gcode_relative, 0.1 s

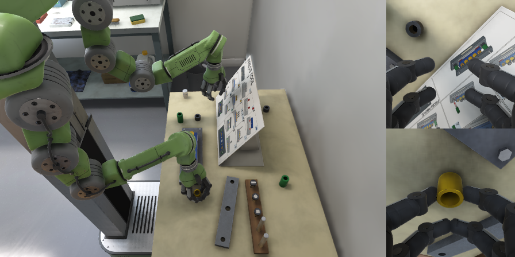R 384 -159 36, 20 -28 -94, 82 57 0, 20, tips 19 -18 146, 18 18 146, -18 5 141, -18 -6 141. L 451 278 150, 0 0 -100, 75 66 0, 33, tips 19 25 147, 18 -24 146, -18 -24 147, -18 24 146. Base. Camera 413 -567 927, -5 64 -77, 100 2 -5

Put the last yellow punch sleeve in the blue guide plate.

T1 G91 G1 X0.2 Y0.4 Z11.1 A0.0 B0.0 C0.0 S5.7
T1 M100 (thumb) 0.0 1.0 0.1
T1 M100 (index) 0.0 -1.6 -0.1
T1 M100 (middle) 0.0 -1.6 0.7
T1 M100 (ring) 0.0 1.9 0.7
T2 G91 G1 X0.0 Y0.0 Z0.0 A0.0 B0.0 C0.0 S32.9
